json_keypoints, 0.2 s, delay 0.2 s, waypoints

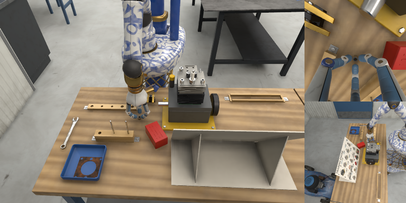R 457 95 772, 0 0 -100, 98 21 0, 20, tips 0 -18 146, 16 9 146, -16 9 146. Base. Camera 1024 341 1450, -68 -22 -70, -26 96 -4
{"arm": {"points": [457.2, 94.4, 892.0, 437.6, 90.7, 772.0, 476.9, 98.9, 772.0], "thumb": [0.0, -17.9, 146.3], "index": [15.8, 8.9, 146.3], "middle": [-15.8, 9.2, 146.2]}, "base": [0.0, 0.0, 0.000]}

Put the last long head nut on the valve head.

{"arm": {"points": [457.5, 93.6, 876.9, 437.9, 91.0, 756.8, 477.5, 99.3, 757.0], "thumb": [0.0, -17.3, 145.9], "index": [15.8, 8.4, 146.6], "middle": [-15.4, 8.9, 146.6]}, "base": [0.2, 0.0, 0.000]}
